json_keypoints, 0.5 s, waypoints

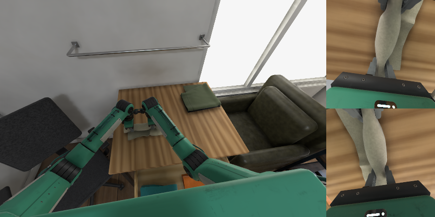R 609 -10 829, 0 0 -100, 100 0 0, 26. L 610 123 829, 1 -1 -100, -100 0 -1, 23. Base. Head -9 49. Camera 133 -10 1545, 65 -10 -75, -15 -99 0
{"right": {"points": [609.0, -9.9, 949.4, 585.7, -9.6, 829.5, 631.4, -9.7, 829.3]}, "left": {"points": [609.1, 124.5, 949.0, 588.6, 123.4, 828.9, 631.4, 123.3, 829.2]}, "base": [0.0, 0.0, 0.000], "head": [-0.149, 0.851]}

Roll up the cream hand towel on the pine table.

{"right": {"points": [572.6, -11.3, 953.2, 579.7, -11.1, 831.5, 621.6, -11.2, 841.6]}, "left": {"points": [572.9, 125.6, 952.6, 582.6, 124.7, 831.3, 621.2, 124.7, 841.0]}, "base": [-0.1, 0.0, 0.000], "head": [-0.147, 0.849]}
